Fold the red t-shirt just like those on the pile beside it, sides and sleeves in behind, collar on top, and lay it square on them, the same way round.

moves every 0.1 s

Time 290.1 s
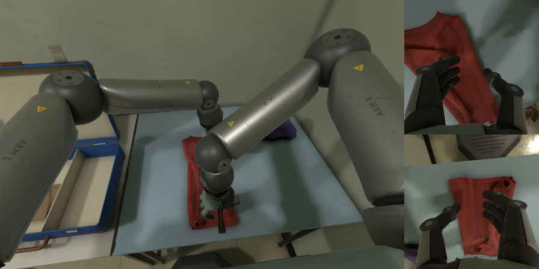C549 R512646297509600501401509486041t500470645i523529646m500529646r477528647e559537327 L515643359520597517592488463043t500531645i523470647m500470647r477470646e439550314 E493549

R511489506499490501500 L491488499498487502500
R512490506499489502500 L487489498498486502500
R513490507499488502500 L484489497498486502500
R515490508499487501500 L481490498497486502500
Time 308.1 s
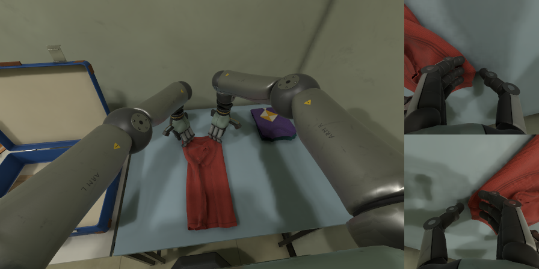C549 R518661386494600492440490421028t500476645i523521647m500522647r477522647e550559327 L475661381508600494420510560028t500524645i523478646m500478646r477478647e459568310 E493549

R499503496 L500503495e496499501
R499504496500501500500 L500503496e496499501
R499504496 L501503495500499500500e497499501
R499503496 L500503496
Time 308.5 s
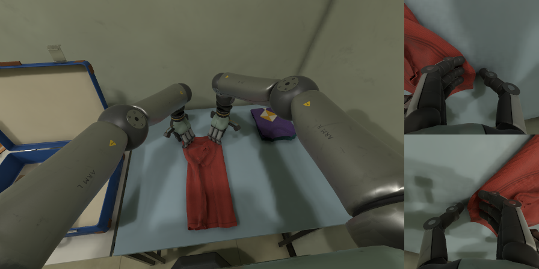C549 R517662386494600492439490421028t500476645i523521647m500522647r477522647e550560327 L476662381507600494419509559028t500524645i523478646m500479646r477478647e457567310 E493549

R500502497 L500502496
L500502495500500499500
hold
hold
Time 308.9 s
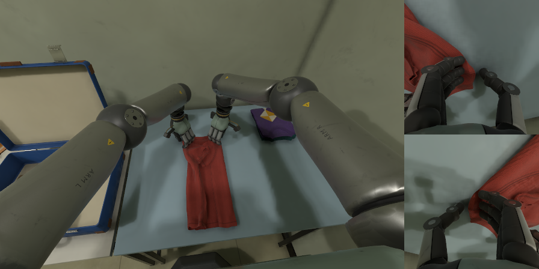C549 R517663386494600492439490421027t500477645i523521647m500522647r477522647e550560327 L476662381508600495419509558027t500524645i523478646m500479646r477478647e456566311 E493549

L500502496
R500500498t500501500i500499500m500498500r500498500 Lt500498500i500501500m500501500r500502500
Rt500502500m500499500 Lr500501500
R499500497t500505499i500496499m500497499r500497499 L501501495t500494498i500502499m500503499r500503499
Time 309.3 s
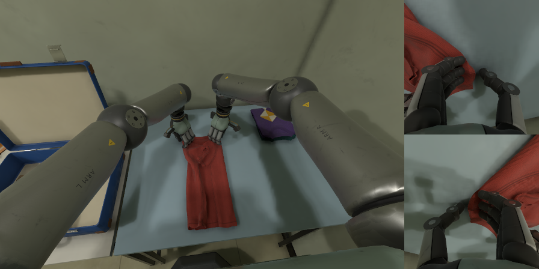C549 R517663386494600492439490421026t500477645i523521647m500521647r477520647e550560327 L476662381508600495419509558026t500523645i523479646m500479646r477479647e457566311 E493549

Rt500509498i500494499m500495499r500495499 L501501495t500489497i500505499m500505499r500505499
R500500498 Lt500489497i500505499m500505499r500506499
Rt500498501i500501501m500501501r500501501
Ri500503501r500503501 Lt500506502i500498501m500498501r500498501
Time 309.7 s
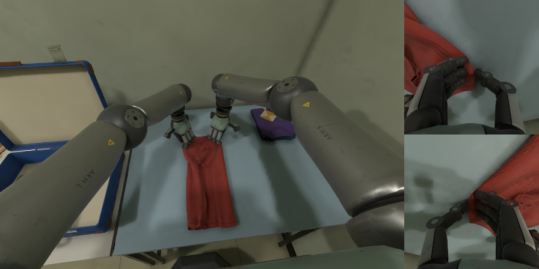C549 R517663385494599492439490421018t500483644i523517646m500518646r477518646e550560327 L476663381508599494420510559012t500513642i523484645m500483645r477484646e457566311 E493549

Rt500496501m500501501r500501500 Lt500507503i500498501m500498502r500498501
Rt500499501m500501501 Lm500497502
R499500497t500501501i500499500m500499501r500498500 Lt500502502i500500501m500499502r500501501
Rt500501500m500499500r500499500 L500500496t500500501m500499500r500501500
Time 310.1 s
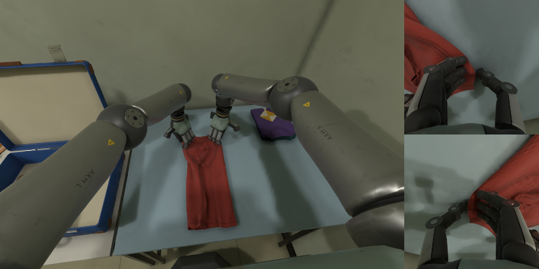C549 R517663385494600492439490421020t500480645i523518647m500518647r477518646e550560327 L476662381508599494420510558018t500518644i523482646m500482647r477482647e456566311 E493549

R499500497t500505498i500496499m500497499r500497499 Lt500496499i500502500m500502499r500503499
Rt500501500i500499500m500499500r500499500 Lt500501500i500501500m500501500r500501500
Lr500499500
Ri500499501m500499501 L500500496t500501501i500501500r500501500
R500500497t500502500i500499500m500499500 L500500496
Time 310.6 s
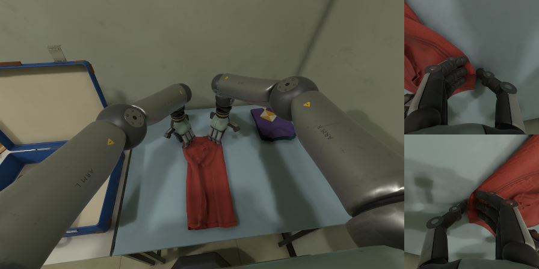C549 R517663385494599492439490421016t500482645i523516647m500516647r477516646e550560327 L477662381508599494420510558016t500518645i523483646m500484646r477484646e456566311 E493549

Rt500507498i500496499m500497499r500497499 L500500496t500496499i500502500m500501500r500503500
Rt500510496i500495498m500495498r500495498 Lt500492497i500504499m500503499r500504499
R500500498t500507497i500496499m500496499r500496499 Lt500492497i500504499r500504499
Rt500505498i500497499m500496499r500497499 Lt500493498i500504499m500504499r500504499
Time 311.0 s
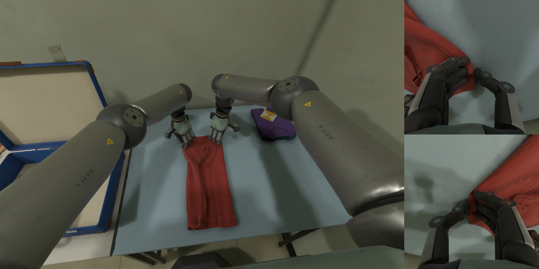C549 R517663385494599492439490421005t500490642i523512645m500513645r477513645e550560327 L477663380508599494420510559008t500512643i523486646m500485645r477487646e456566311 E493549

Rt500503499r500498500 Lt500494498i500504499r500503499
R499499497t500504499i500497499m500496499r500497500 Lt500494498i500504499m500504499r500504499
Rt500507498i500495499m500495499r500496499 L500499496t500494498i500505499m500505499r500504499
Rm500495499r500496499
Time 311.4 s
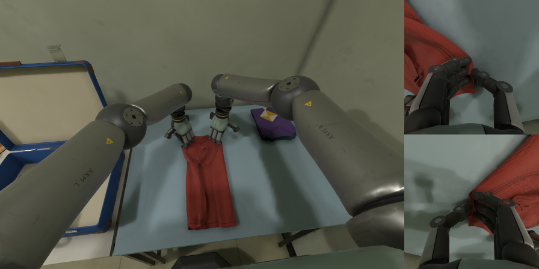C549 R517663384494599492439490421002t500492642i523509644m500512645r477509645e551560327 L477663380508599494420510558002t500507641i523491645m500488645r477491645e456566311 E493549

hold
Rt500504499i500499500r500499500 Lt500498500i500501500m500503500
hold
R499500497m500495499 L500499497m500504499
Rt500508497i500497500m500493498r500497500 Lt500493497i500503499m500506498r500503499
Rt500508496i500497499m500492498 L500500496
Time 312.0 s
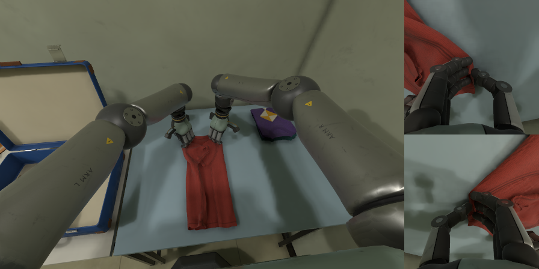C549 R516663384494599492439490421001t500493642i523507644m500512646r477507644e551560327 L477662380508599494420510558001t500507642i523493644m500488646r477494644e456566311 E493549

R500500497t500511495i500495499m500491497r500495499 Lt500490495i500504499m500508498r500504499
Rt500516491i500493497m500487495r500493497 L500499496t500484492i500506498m500512496r500506498
R499500497t500517491 Lt500484491i500506498r500506498
Ri500495498m500486495 Lt500484491i500505498m500514495r500506498
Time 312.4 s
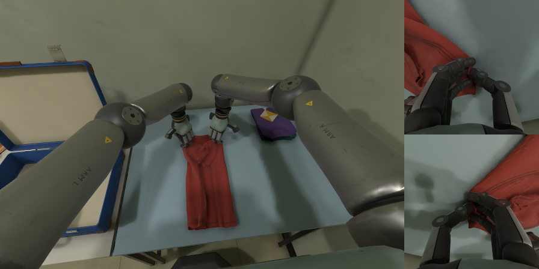C549 R516663384494600492439490421001t500495642i523501642m500513646r477501642e551560327 L478662380508599494419510558000t500504642i523499643m500487646r477499643e456565311 E493549

Rm500485495
Rt500516491 Lt500485491i500502499
Rr500498500
R500500498 Lt500485491
Ri500498499m500483494 Lm500516495
Rr500498499
Ri500497499
Li500501500r500503499
Lt500485491
Rt500516491r500498499
Lm500517494
R500498498 L499498497
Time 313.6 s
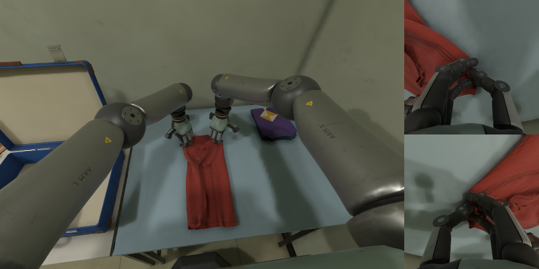C549 R516663384494599492439490421000t500496642i523499642m500514647r477500642e551560327 L478662380508599494420510558000t500503641i523502642m500486647r477501642e456565311 E493549

R500493498 L499493497
R500489497 L498489496
R500487497501500500500 L497486496501501501500i500501500
R501486496502499500500t500515491m500481493r500497499 L497487495503502501500t500486492
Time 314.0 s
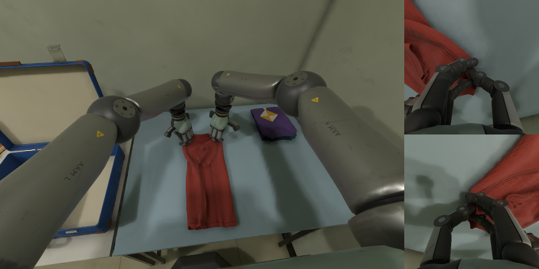C549 R516659384494600492439490421000t500497641i523498641m500515647r477500642e553557327 L477659379508600494420509559000t500502641i523502642m500485648r477502642e453561312 E493549

R501486496504498500500i500499500 L498487494504503501500r500502499
R501486495504498500500 L498486494504503501500m500519493
R501487495504498500500 L499487494504503501500
R502489495504497500500 L499489494504503501500r500503499
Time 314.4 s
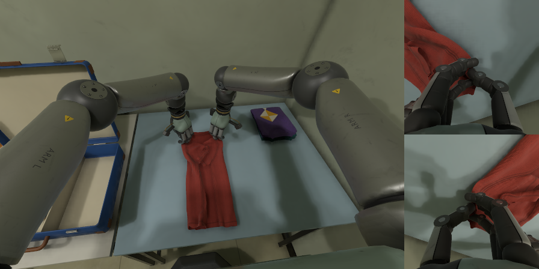C549 R517654382494600498442495419000t500498641i523497641m500515648r477499642e561552328 L477653378506600500423504563000t500501641i523503642m500484648r477502642e443553313 E493549

R502490495504498499500 L499491495503503501500
R501494495503499499500 L499494496502502501500t500487492
R500497497 L500497497501501500500i500501500
hold
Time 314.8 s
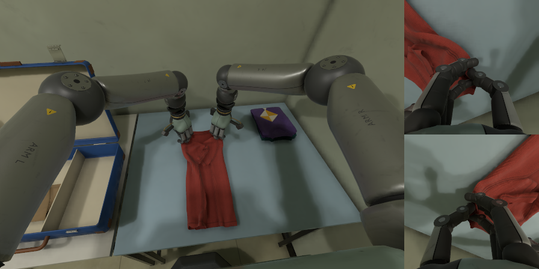C549 R517651381495600502444499417000t500498641i523497641m500515648r477499642e566549327 L477651377505600504425501566000t500501641i523503642m500484648r477502642e439550313 E493549

L499499499
Lt500486492
hold
Lm500520492
R500499499 L500500499m500521492r500503499
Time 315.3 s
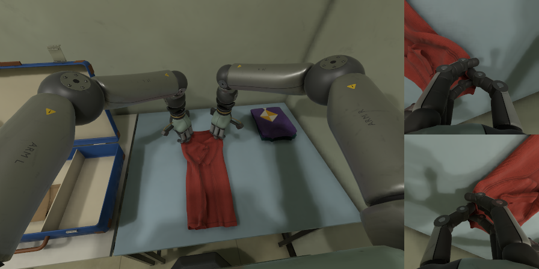C549 R517651381495600502444499417000t500498641i523497641m500515648r477499642e566549327 L477651377505600503425501566000t500500641i523504641m500484648r477502642e439550313 E493549

L500500500
hold
Li500501500
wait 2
R499498504502500500500e494497501 L498498503503500500500
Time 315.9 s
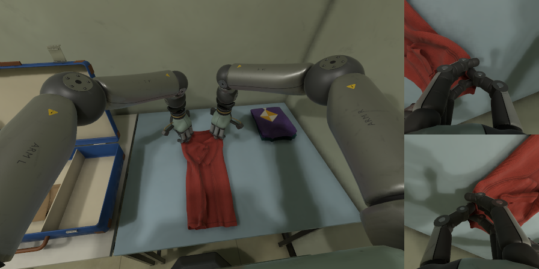C549 R517651382495600502444499417000t500498641i523497641m500515648r477499642e566549327 L477651377505600503425501566000t500500641i523505642m500484648r477503642e439550313 E493549

R499497510504500501500e494498500 L498497508506500500500
R498497512504500501500 L498497510507499499500e494503500
R498498512505500500500 L498498511507499499500e494507500
R498497513505500500500 L497497512507500499500
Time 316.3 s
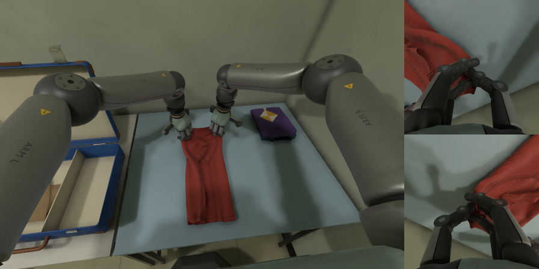C549 R517651387494599508444504418000t500498641i523497641m500515648r477499642e564548327 L476651382505599513424496565000t500500641i523505641m500484648r477503642e436551313 E493549

R498495514505500501500 L497495513508500499500
R498496515505500502500 L498496514507500499500
R498496515504499502500 L498496515506500499500
R498495513504499502500 L498496513506501499500
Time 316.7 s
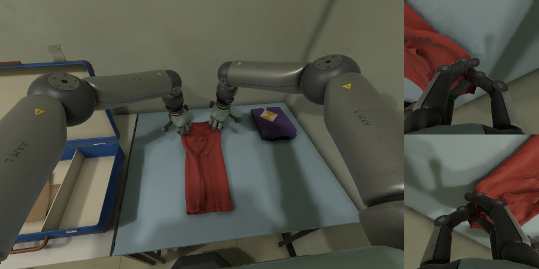C549 R516649394492599515444508418000t500498641i523497641m500515648r477499642e563549327 L475649389507597523424490564000t500500641i523505641m500484648r477503642e434551313 E493549

R498494510504499502500 L498495510506501498500
R500491503502497502500 L498491502503503498500
R501488496499495503500 L499487496499505497500
R501484491497494503500 L500484491497507497500
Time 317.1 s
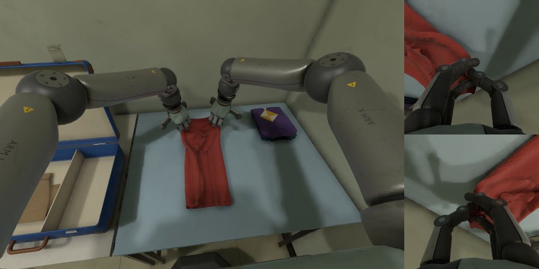C549 R515646397487598517447508415000t500498641i523497641m500515648r477499642e566547327 L475646392511596526427490567000t500500641i523505641m500484648r477503642e430549313 E493549

R501481488496493503500m500480493 L500481488496507497500
R501478485496493503500 L499478485496507497500
R502478483496493503500 L500477483496508497500
R502479483496493503500t500515491i500499500 L501479483496508497500r500502499
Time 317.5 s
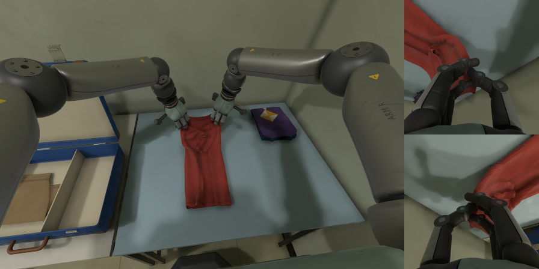C549 R516637391482598509456501410000t500498641i523497641m500515648r477499642e572542326 L475637386518597519435497576000t500500641i523505641m500484648r477504642e424543311 E493549

R502481483497492503500 L501481483497508498500
R502483482499491503500 L501483482499509498500t500486492m500522492
R502484481500490503500r500497499e516488494 L502483482501510497500
R502484480501490503500m500479492 L502484480501510497500
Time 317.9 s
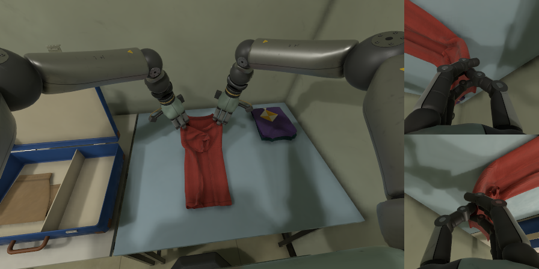C549 R517629383476597505469497405000t500499641i523496641m500515649r477498642e579537323 L476629378524596515446500584000t500499641i523505641m500484649r477504642e417537309 E493549

R502484479501490503500 L501485479501510497500r500502499e485488493
R503487479501490503500 L501487479501510497500t500486491
R503488480501490503500i500499500 L502488480502510498500m500523491
R502491480501491502500 L502491480502510498500i500501500
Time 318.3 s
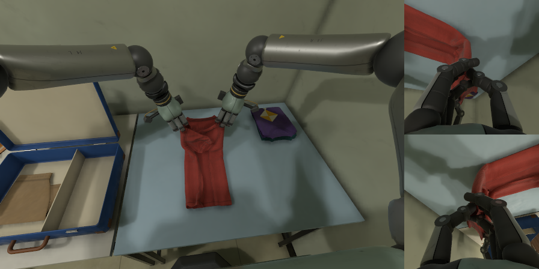C549 R518623375471596503484498401000t500499641i523496641m500515649r477497642e589533319 L477623370529595513460500591000t500499641i523505641m500483649r477505641e409532305 E493549

R501492480502492502500 L502493480502509498500
R501494480503493501500t500514492 L501494480502507499500
R502494481503493501500 L501494481503507499500
R502495481503493501500 L502495482503507499500
